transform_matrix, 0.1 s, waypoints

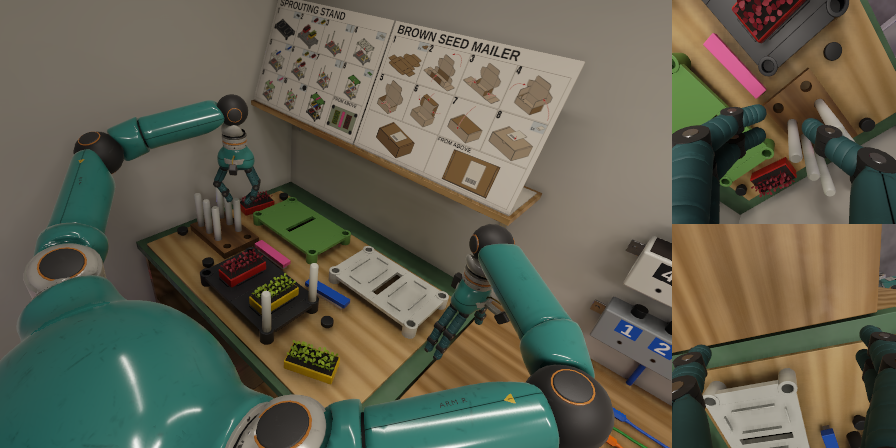R 540 -317 122, 0 1 -100, -94 33 1, 126, tips 0 -75 146, 12 74 147, -12 74 147. L 554 315 196, 0 -1 -100, -60 80 -1, 31, tips 0 25 145, 12 -23 146, -12 -24 147. Base. Camera -101 -376 768, 71 42 -57, 55 -83 8
right matrix: -0.335 -0.942 -0.004 0.540 -0.942 0.335 0.006 -0.317 -0.004 0.006 -1.000 0.122; gripper: 0.126; thumb: 0.000 -0.075 0.146; index: 0.012 0.074 0.147; middle: -0.012 0.074 0.147
left matrix: -0.801 -0.599 -0.002 0.554 -0.599 0.801 -0.010 0.315 0.007 -0.007 -1.000 0.196; gripper: 0.031; thumb: 0.000 0.025 0.145; index: 0.012 -0.023 0.146; middle: -0.012 -0.024 0.147
base: 0.000 0.000 0.000

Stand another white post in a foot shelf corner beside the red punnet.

right matrix: -0.321 -0.947 -0.004 0.540 -0.947 0.321 0.006 -0.317 -0.004 0.006 -1.000 0.123
left matrix: -0.807 -0.590 0.027 0.584 -0.590 0.807 -0.012 0.353 -0.015 -0.025 -1.000 0.197; thumb: 0.000 0.025 0.146; index: 0.012 -0.024 0.146
